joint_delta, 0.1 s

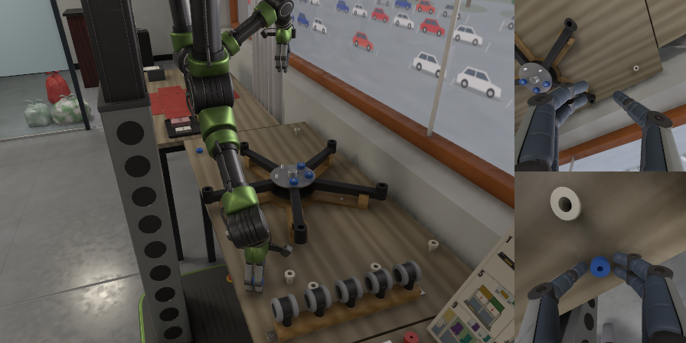R joints 90 -18 77 20 -95 27, 118 -356 19, 0 0 -100, -52 -86 0, 36, tips 0 -27 146, 12 26 147, -12 26 147. L joints 4 -3 124 -30 -92 -139, 451 300 362, 0 0 -100, 58 81 0, 36, tips 0 27 146, 12 -26 146, -12 -26 147. Torso joints 797. Base. Camera -85 -1026 740, 26 83 -50, 95 -32 -3

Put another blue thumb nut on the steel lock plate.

R500500500500500500492t500505500i500495500m500495500 L500500500500500500501t500501500i500500500m500500500 B500500500
